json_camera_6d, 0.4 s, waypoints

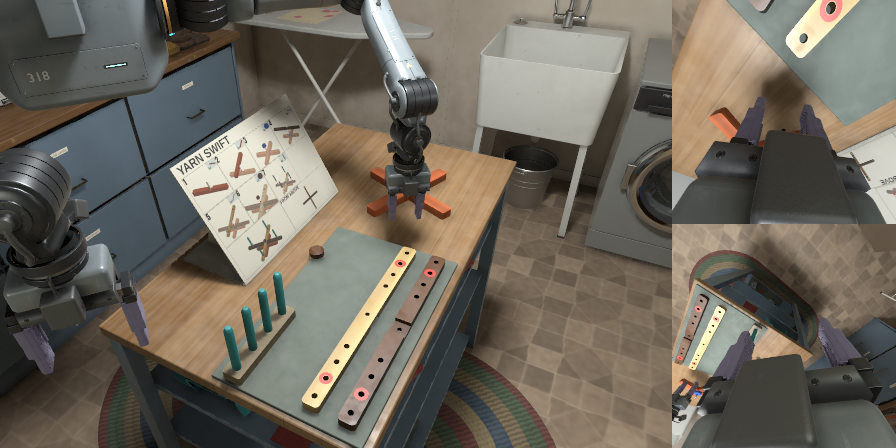R -280 140 586, 3 79 61, -94 23 -26, 94. L 163 -26 1196, 3 79 61, -100 8 -6, 52. Base. Camera 789, -3 -79 -61
{"right": {"position": [-0.280, 0.140, 0.586], "rotation": [0.349, 0.561, -0.751, -0.937, 0.234, -0.261], "gripper": 0.094}, "left": {"position": [0.163, -0.026, 1.196], "rotation": [0.093, 0.607, -0.790, -0.995, 0.080, -0.055], "gripper": 0.052}, "base": [0.000, 0.000, 0.000]}

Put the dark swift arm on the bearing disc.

{"right": {"position": [-0.280, 0.140, 0.586], "rotation": [0.349, 0.561, -0.751, -0.937, 0.235, -0.260], "gripper": 0.094}, "left": {"position": [0.138, 0.065, 1.078], "rotation": [-0.198, 0.599, -0.776, -0.980, -0.100, 0.173], "gripper": 0.052}, "base": [0.000, 0.000, 0.000]}
